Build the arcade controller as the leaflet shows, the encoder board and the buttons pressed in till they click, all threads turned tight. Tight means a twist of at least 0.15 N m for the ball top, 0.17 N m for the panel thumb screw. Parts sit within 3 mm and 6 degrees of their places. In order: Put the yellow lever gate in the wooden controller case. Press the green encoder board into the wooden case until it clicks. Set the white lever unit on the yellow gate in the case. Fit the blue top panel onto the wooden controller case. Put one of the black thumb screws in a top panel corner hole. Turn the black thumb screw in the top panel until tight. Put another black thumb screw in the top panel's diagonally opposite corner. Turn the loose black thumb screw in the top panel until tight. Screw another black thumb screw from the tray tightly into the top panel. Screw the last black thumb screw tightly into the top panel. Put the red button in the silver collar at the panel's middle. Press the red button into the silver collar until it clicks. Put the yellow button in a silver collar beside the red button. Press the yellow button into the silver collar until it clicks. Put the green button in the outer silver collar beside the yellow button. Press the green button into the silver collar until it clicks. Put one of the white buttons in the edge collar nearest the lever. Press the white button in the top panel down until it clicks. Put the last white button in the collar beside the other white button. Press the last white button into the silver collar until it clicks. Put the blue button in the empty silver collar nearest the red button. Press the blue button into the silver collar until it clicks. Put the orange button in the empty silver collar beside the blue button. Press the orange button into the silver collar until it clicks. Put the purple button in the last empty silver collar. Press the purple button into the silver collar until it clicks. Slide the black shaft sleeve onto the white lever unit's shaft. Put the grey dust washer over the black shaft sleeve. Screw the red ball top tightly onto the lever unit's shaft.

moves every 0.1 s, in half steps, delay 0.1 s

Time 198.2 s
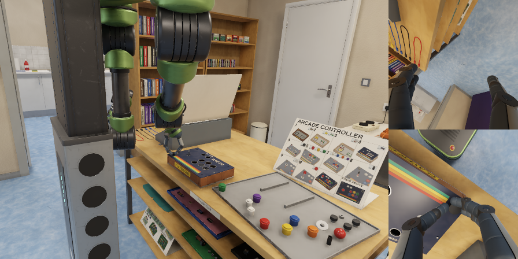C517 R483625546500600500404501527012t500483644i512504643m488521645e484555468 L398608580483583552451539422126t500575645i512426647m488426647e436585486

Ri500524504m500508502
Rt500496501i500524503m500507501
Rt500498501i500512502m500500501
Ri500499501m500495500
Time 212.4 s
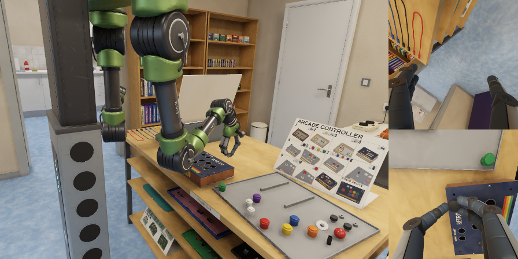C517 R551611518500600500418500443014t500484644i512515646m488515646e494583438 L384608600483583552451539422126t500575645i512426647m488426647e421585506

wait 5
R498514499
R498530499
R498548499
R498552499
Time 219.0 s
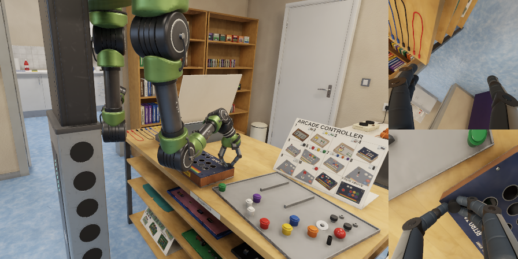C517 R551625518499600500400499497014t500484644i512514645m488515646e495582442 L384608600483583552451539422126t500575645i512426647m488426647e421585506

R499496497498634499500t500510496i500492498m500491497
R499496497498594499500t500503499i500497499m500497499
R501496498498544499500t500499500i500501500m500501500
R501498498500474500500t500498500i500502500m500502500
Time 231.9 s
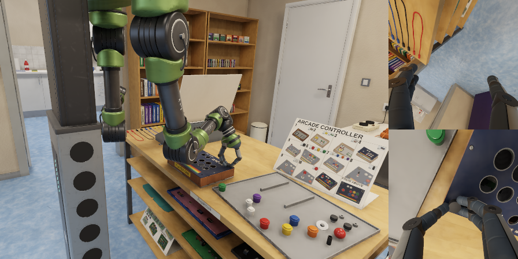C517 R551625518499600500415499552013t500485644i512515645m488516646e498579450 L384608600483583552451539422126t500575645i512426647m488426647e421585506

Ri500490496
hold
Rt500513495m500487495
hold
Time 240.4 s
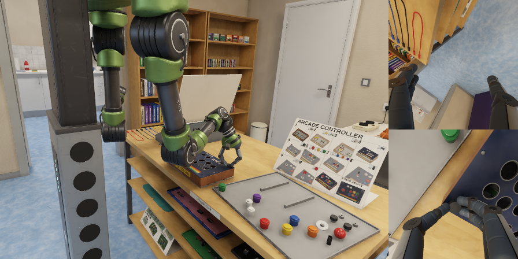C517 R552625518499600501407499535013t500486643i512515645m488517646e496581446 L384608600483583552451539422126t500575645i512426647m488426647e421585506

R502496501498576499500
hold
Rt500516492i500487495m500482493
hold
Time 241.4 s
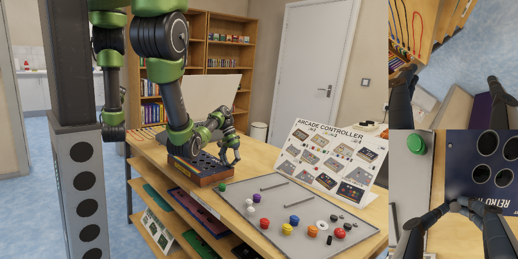C517 R551625517500600499429501571015t500485644i512516645m488518646e500578454 L384608600483583552451539422126t500575645i512426647m488426647e421585506

R499500502502378501500
R498500499500364500500m500501500
R498498499501362498500
R498498499501360498500
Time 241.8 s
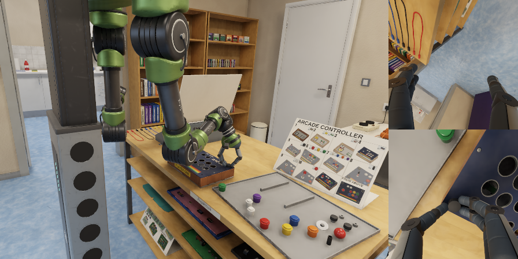C517 R551625518499600500402499522019t500483644i512518646m488518646e496581446 L384608600483583552451539422126t500575645i512426647m488426647e421585506

R498498499503360499500t500501499m500501500
R498498499503368499500t500496502i500498501m500498501
R500498500504406498500t500500501i500500501m500499500
R500498500504458498500t500508498i500494498m500493498
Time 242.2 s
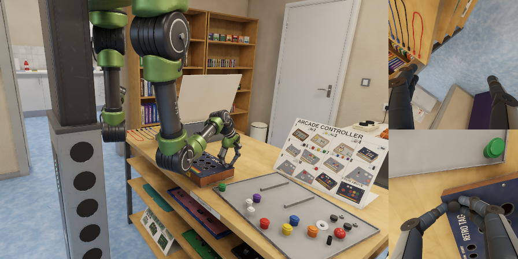C517 R551625518499600498410498455019t500482644i512518646m488519646e493584437 L384608600483583552451539422126t500575645i512426647m488426647e421585506

R499500497503526499500t500519492i500486495m500486495
R500500496500582500500t500523489i500482493m500482493
R500498496500618500500t500520490i500484494m500484494
R499498497501636498500t500520491m500485494
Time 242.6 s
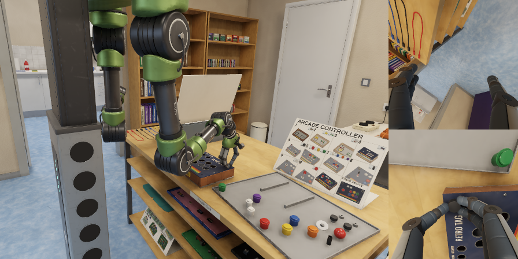C517 R551625518499600500417499444013t500484644i512515645m488514645e493584436 L384608600483583552451539422126t500575645i512426647m488426647e421585506

R499498497501640498500t500519492i500486495m500486495
R499498497499642497500t500518492i500487495m500487495
R499498497498642499500
R499498497498636499500t500513495i500490497m500491497
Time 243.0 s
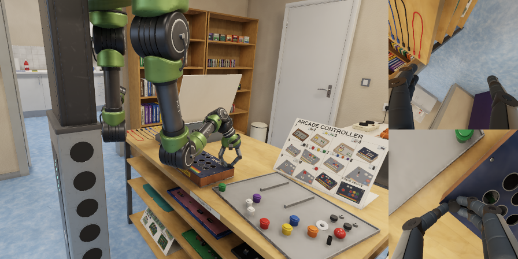C517 R551625518499600501401499516013t500484644i512514645m488514645e496582444 L384608600483583552451539422126t500575645i512426647m488426647e421585506

R499498497498596499500t500505499i500497499m500497499
R499498497498546499500t500499500i500501500m500501500
R499498497498476499500t500498500i500502500m500502500
R500498500500420500500i500502500m500502500
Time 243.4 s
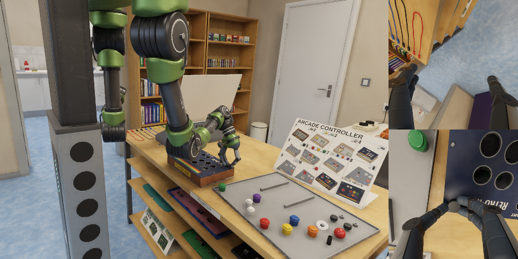C517 R551625518500600501427500568015t500483644i512516646m488515646e500578453 L384608600483583552451539422126t500575645i512426647m488426647e421585506

R500498500500382500500
R501498498500366500500
R499500497501362498500
R499498497501360498500
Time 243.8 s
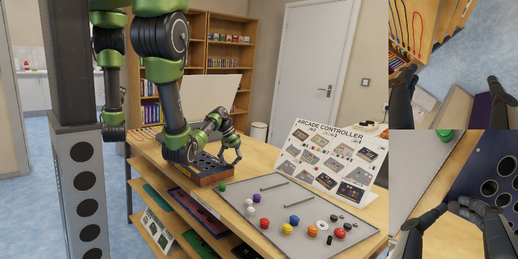C517 R551625518499600500403499522019t500481644i512518646m488517646e496581446 L384608600483583552451539422126t500575645i512426647m488426647e421585506

R499500497501360498500
R500498500502368497500t500497501i500498501m500498501
R503498499504406498500t500503500i500497500m500498500
R500498500504458498500t500511496i500491497m500491497
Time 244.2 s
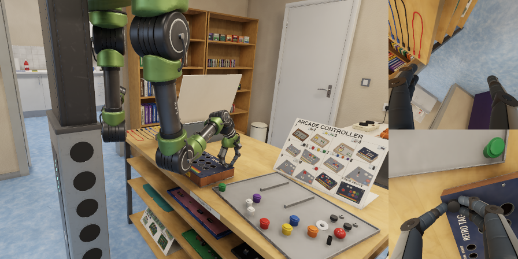C517 R551625518499600499415499448019t500481644i512517646m488517646e493584437 L384608600483583552451539422126t500575645i512426647m488426647e421585506

R501500498503526499500t500521491i500484493m500485493
R500500496500582500500m500485494
R500498496500618500500t500517493
R500498496500634500500t500518492i500485494m500485494
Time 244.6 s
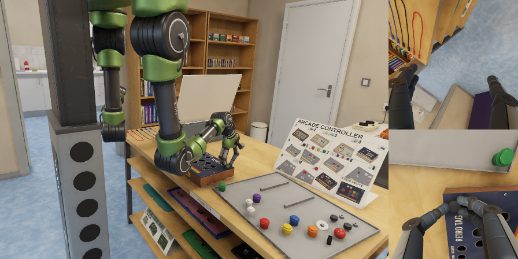C517 R551625518500600500417500444013t500485643i512515645m488515645e493584436 L384608600483583552451539422126t500575645i512426647m488426647e421585506

R500498496501640498500
R500498496499642497500i500485494
R499498497498642499500
R499498497498634499500t500514494i500489496m500489496
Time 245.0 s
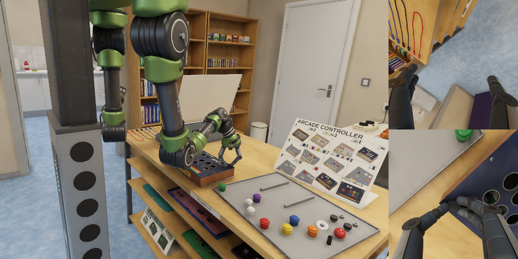C517 R551625518499600501401499517013t500484643i512515645m488514645e496582444 L384608600483583552451539422126t500575645i512426647m488426647e421585506

R499496497498594499500t500505499i500496499m500496499
R499496497498544499500t500499500i500501500m500501500
R499498497500474500500t500498500i500502500m500502500
R500498500500418500500
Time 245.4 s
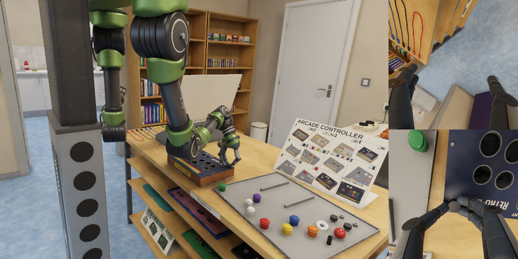C517 R551625518500600500427500569015t500483644i512516646m488515646e500578453 L384608600483583552451539422126t500575645i512426647m488426647e421585506

R500498500500380500500
R501498498500364500500
R501500498500360500500
R501500498501360498500
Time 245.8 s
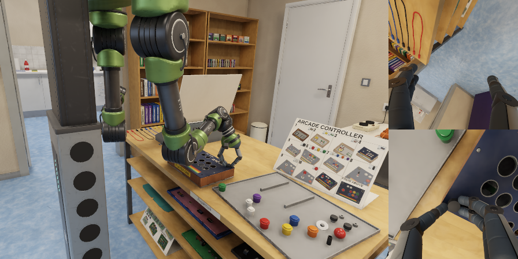C517 R551625518499600500402499522018t500481644i512517646m488516645e496581446 L384608600483583552451539422126t500575645i512426647m488426647e421585506

R500500500503360499500
R500498500504368498500t500496502i500498501m500503501
R501498498504406498500t500504499i500496499m500496499
R501498498504458498500t500514495i500489496m500488496
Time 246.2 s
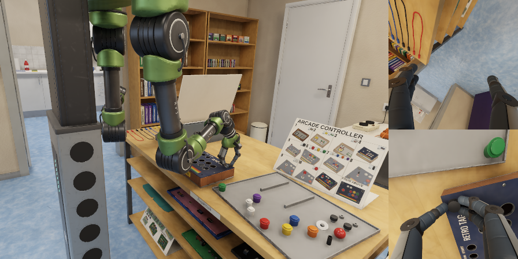C517 R551625518499600498415498447019t500481644i512517646m488517646e493583437 L384608600483583552451539422126t500575645i512426647m488426647e421585506

R499500497503528499500t500522490i500483493m500482493
R499498497502582501500t500516493i500487495m500486495
R499498497500618500500t500516493i500486495m500485495
R499498497500634500500
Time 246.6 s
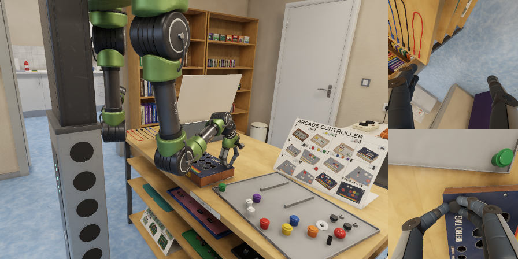C517 R551625518500600500417499445013t500484643i512514645m488515645e493584436 L384608600483583552451539422126t500575645i512426647m488426647e421585506

R499498497501640498500t500518492i500485494m500484494
R499498497499642497500
R499498497499642497500i500486494
R499498497498634499500t500513495i500490496m500488496
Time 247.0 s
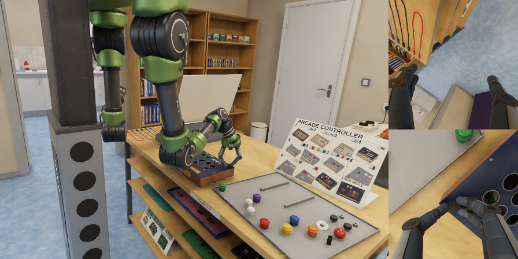C517 R551625518499600501401499516013t500484643i512514645m488514645e496582444 L384608600483583552451539422126t500575645i512426647m488426647e421585506

R499498497498596499500t500505499i500496499m500496499
R501498498498546499500t500499500i500501500m500501500
R501498498498476499500t500498500i500502500m500502500
R501498498500418500500
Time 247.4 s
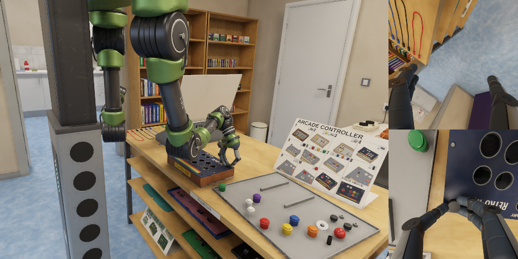C517 R551625518500600500427500568015t500483644i512515646m488515646e500578453 L384608600483583552451539422126t500575645i512426647m488426647e421585506

R500498500499380502500
R501498498500366500500
R501498498501362498500
R501500498501362498500
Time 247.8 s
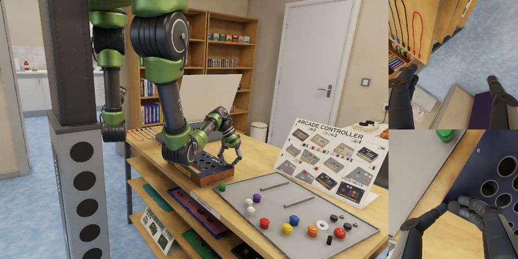C517 R551625518499600500402499522018t500481644i512517646m488516646e496581446 L384608600483583552451539422126t500575645i512426647m488426647e421585506

R499500497501360498500
R500498500503368499500t500500502i500502501m500502501
R501498498504406498500t500501502
R501498498504458498500t500501500i500499500m500499500
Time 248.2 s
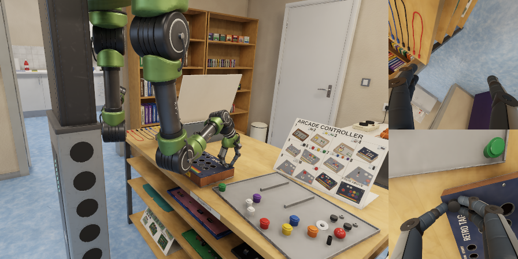C517 R551625518499600498415499448019t500481644i512517646m488517646e493583437 L384608600483583552451539422126t500575645i512426647m488426647e421585506

R499500497503526499500t500511495i500489496m500489496
R499500497502582501500t500509496i500491497m500490497
R499500497500618500500i500493498
R499498497500634500500t500508497m500491497
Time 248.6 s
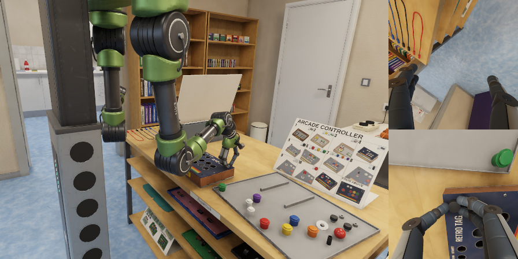C517 R551625518500600500417499445014t500484644i512515645m488516646e493584436 L384608600483583552451539422126t500575645i512426647m488426647e421585506

R501498498499640497500t500509496i500493498
R501498498499642497500t500510496i500493498m500491497
R501498498499642497500t500511496i500492498m500490497
R501498498498634499500i500491497m500489497
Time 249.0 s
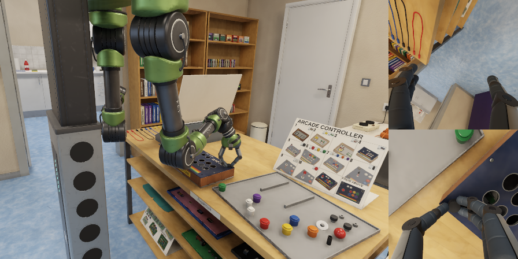C517 R551625518499600500401499516014t500484644i512514645m488515646e496581445 L384608600483583552451539422126t500575645i512426647m488426647e421585506

R501498498498598499500t500512495m500488496
R501498498498556499500t500513495i500490497m500488496
Rt500514494i500489496m500487495
hold
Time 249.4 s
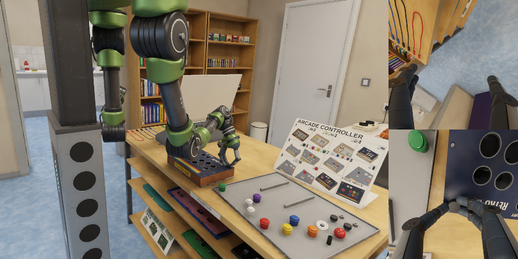C517 R551625518500600500426500567013t500484644i512514646m488515646e500578453 L384608600483583552451539422126t500575645i512426647m488426647e421585506

Rt500515494
Rt500514494
Rt500507497i500494498m500493498
R503498499500498500500t500499500i500499500m500499500
R503498499500474500500t500498500i500501500m500502500
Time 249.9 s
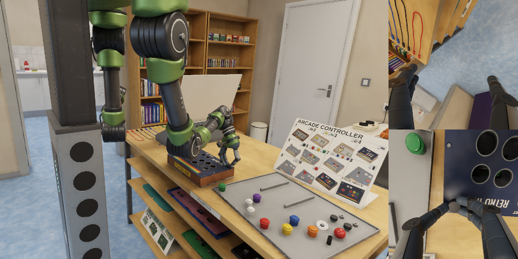C517 R551625518500600500430500571014t500484644i512514646m488515646e500578454 L384608600483583552451539422126t500575645i512426647m488426647e421585506

R503500499500432500500t500498500i500503500m500503500
R503500499500394500500
R501500498500370500500t500499500
R499500497501362498500t500501500
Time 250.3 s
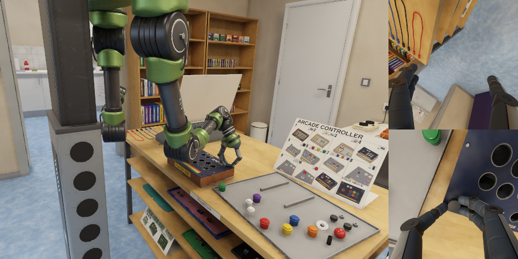C517 R552625518499600500409499541019t500481644i512518646m488517646e498579450 L384608600483583552451539422126t500575645i512426647m488426647e421585506

R499500497501360498500t500501500
R499500497501360498500m500501500
R500498500503360499500i500499500
R500498500504384498500t500497502i500501501m500501501
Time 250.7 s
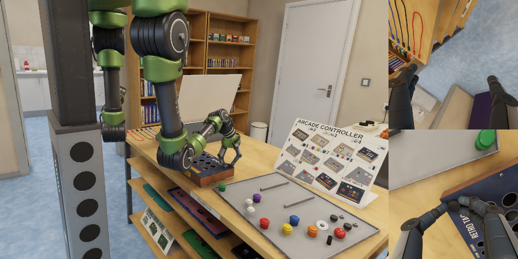C517 R551625518499600499406499465019t500482644i512518646m488518646e494583440 L384608600483583552451539422126t500575645i512426647m488426647e421585506

R500498500504428498500t500506499i500495499m500495499
R501498498503492499500t500515494i500487496m500487496
R499500497500556500500t500523489i500482493m500482493
R500500496500604500500t500516493i500487495m500486495
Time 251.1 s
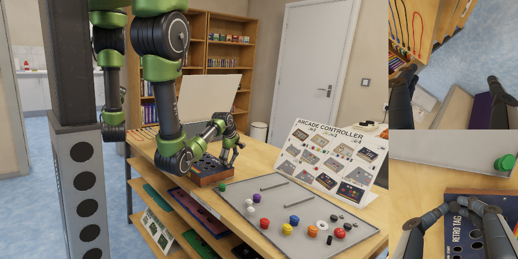C517 R551625518500600500424500435014t500484644i512515646m488516646e493584435 L384608600483583552451539422126t500575645i512426647m488426647e421585506

R499498497501628498500i500487495m500486495
R499498497501638498500
R499498497501640498500t500516493i500487495m500485495
R499498497499642497500m500486495
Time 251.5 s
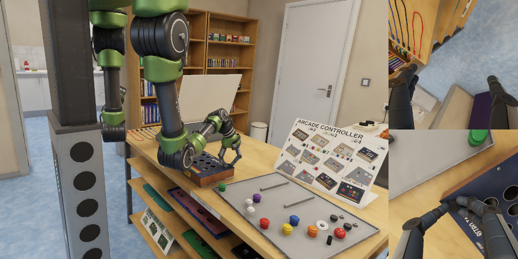C517 R551625518499600500400499497013t500485643i512514645m488515646e494583441 L384608600483583552451539422126t500575645i512426647m488426647e421585506

R499498497498642499500
R501498498498618499500t500508497i500494498m500493498
R501498498t500499500i500499500m500499500
R501498498498510499500t500499500i500502500m500501500
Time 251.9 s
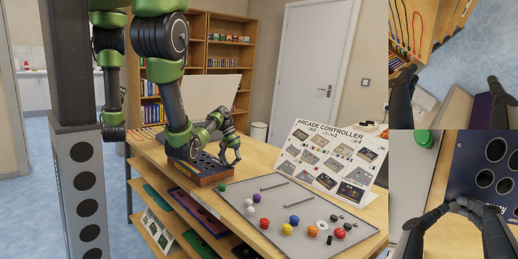C517 R551625518500600501423499564014t500484644i512514646m488515646e499579451 L384608600483583552451539422126t500575645i512426647m488426647e421585506

R503498499498446499500t500498500i500503500m500503500
R502500501500398500500
R500500500500372500500
R500498500500362500500
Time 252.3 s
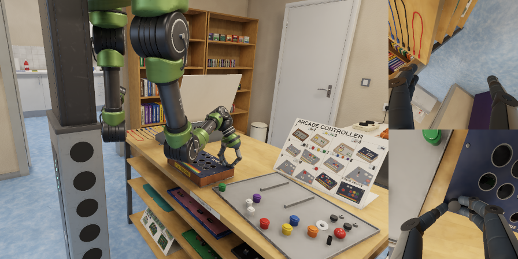C517 R552625518500600500413500549018t500482644i512517646m488518646e498580450 L384608600483583552451539422126t500575645i512426647m488426647e421585506

R499498497501360498500
R501498498501360498500
R501498498503360499500
R500498500504384498500t500501502i500497501m500497501
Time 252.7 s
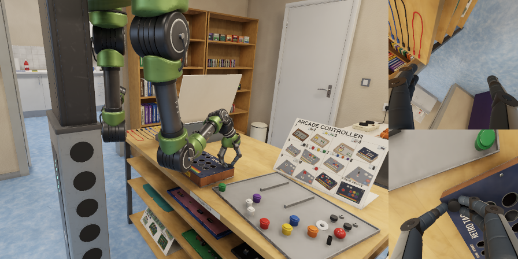C517 R551625518499600498406499465019t500481644i512518646m488518646e494583440 L384608600483583552451539422126t500575645i512426647m488426647e421585506

hold
R501498498504492498500t500499501i500496500
R500500496502556501500t500507497i500494498m500495498
R502502497500604500500t500516493i500487495m500488495
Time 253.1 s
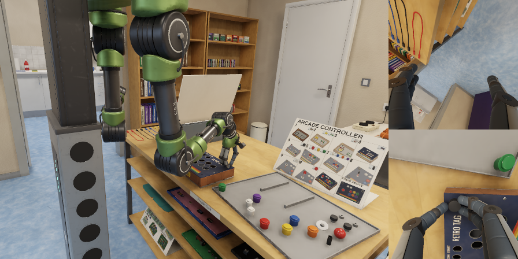C517 R551624518500600500424500435018t500482645i512516647m488517647e493584435 L384608600483583552451539422126t500575645i512426647m488426647e421585506

R501500498500628500500t500520490i500485493m500484493
R501500498501638498500t500520490i500485493m500483492
R501498498499642497500m500483493
R499498497499642497500
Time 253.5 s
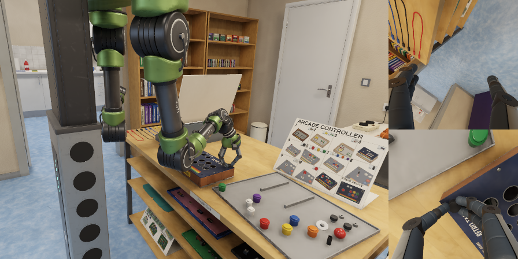C517 R552625518499600500400499496012t500485643i512513645m488516645e494583441 L384608600483583552451539422126t500575645i512426647m488426647e421585506

R501498498499642497500
R500498500499620497500m500482493
R503498502499578497500i500489495m500480492
R504498505498540499500t500519491i500490495m500478491
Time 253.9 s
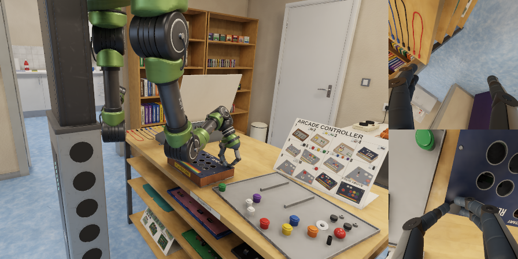C517 R551625517500600501423499563011t500486643i512509644m488518646e499579451 L383608600483583553451539422126t500575645i512426647m488426647e421585506

hold
hold
hold
R506498506501500498500t500515494i500494497m500482494
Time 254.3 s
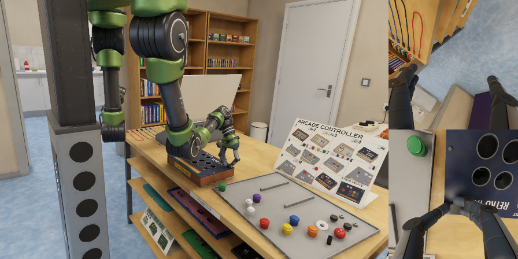C517 R551625517500600500429500571010t500486643i512508644m488518646e500578453 L383608600483583552451539422126t500575645i512426647m488426647e421585506

R504498505501490498500t500505498i500498499m500494498
R503498507501454498500t500499500i500501500m500501500
R505498508500414500500t500498500i500502500m500502500
R505498508500380500500t500498500i500503500m500503500
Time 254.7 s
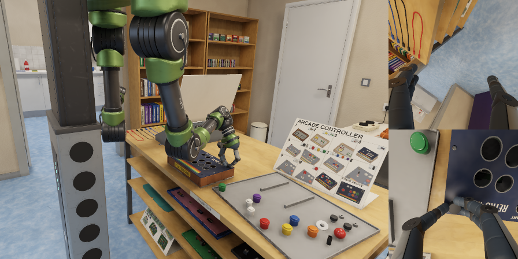C517 R551625517500600500421500562013t500484643i512509645m488519645e499579452 L384608600483583552451539422126t500575645i512426647m488426647e421585506

R503498507500366500500
R502498504501360498500
R501498503503360499500i500499499
R499498502503360499500
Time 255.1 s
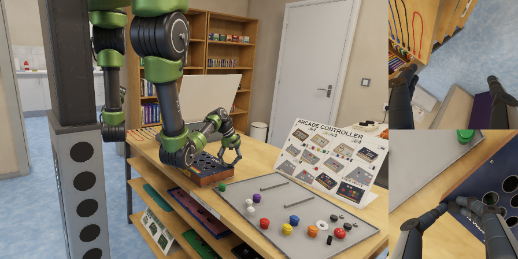C517 R551625518499600499400499494019t500481644i512514645m488521645e495582443 L384608600483583552451539422126t500575645i512426647m488426647e421585506

R500498500504368498500t500496502i500502501m500499501
R500498500504406498500i500502501m500498501
R501498498504456498500i500502501m500497501
R501500498501526498500m500496500
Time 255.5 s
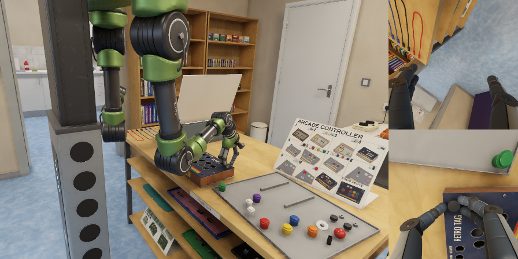C517 R551625519500600499425499433023t500478645i512517646m488520646e493584436 L384608600483583552451539422126t500575645i512426647m488426647e421585506

R500500496500582500500t500499500m500495500
R499500497500618500500m500495500
R499500497501634498500t500506498i500497499m500497499
R501500498501640498500t500516494i500489496m500491496
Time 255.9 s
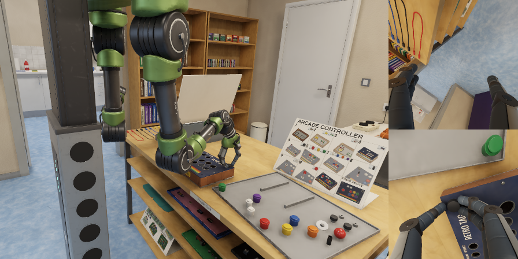C517 R551625518499600499405499468022t500477645i512517646m488516646e493583438 L384608600483583552451539422126t500575645i512426647m488426647e421585506

R500500496499642497500t500525489i500483493m500485493
R497498493498644499500t500528488i500481492m500484493
R494500487496638500500t500528488m500490496
R493498481496604500500m500497499
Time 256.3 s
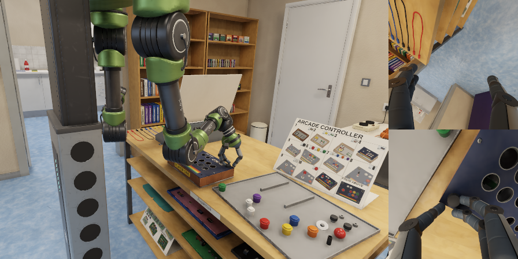C517 R552625520500600502409499542016t500477645i512518646m488502640e497580448 L384608600483583552451539422126t500575645i512426647m488426647e421585506

hold
R486498484496526502500
hold
hold
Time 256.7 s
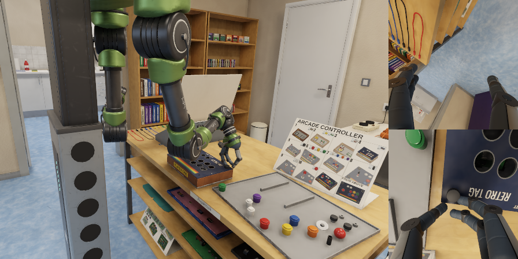C517 R553625518502600501429500570010t500480645i512516645m488500640e500578453 L384608600483583552451539422126t500575645i512426647m488426647e421585506

Ri500482493
hold
Rt500522490i500483494m500501501
R489498495498498503500t500514494i500491497m500508503
R488498497498480503500t500503499i500501500m500516506
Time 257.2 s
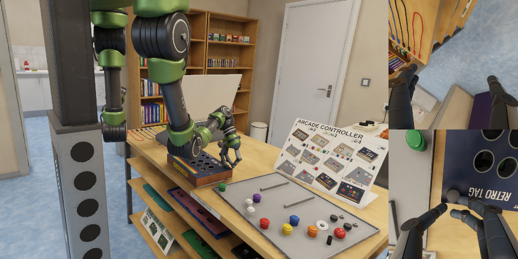C517 R553625518501600501430500571011t500480645i512515645m488501640e500578453 L384608600483583552451539422126t500575645i512426647m488426647e421585506

R489498498499440502500t500498501i500506501m500519506
R490498496499402502500t500498501i500506501
R495498497500374500500i500505501
R499500497500364500500t500499500i500504501
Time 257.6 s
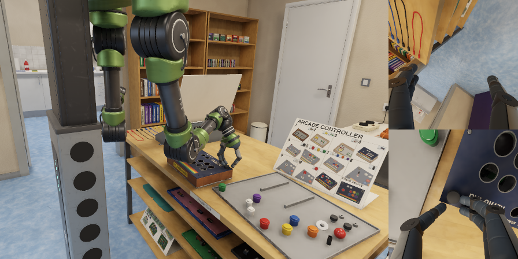C517 R551625518500600500410500544024t500478646i512521646m488519646e498579450 L383608600483583552451539422126t500575645i512426647m488426647e421585506

R503500499500360500500
R504500498501360498500
R503500495501360498500i500497500
R504500493502376497500t500505500i500498499m500495500
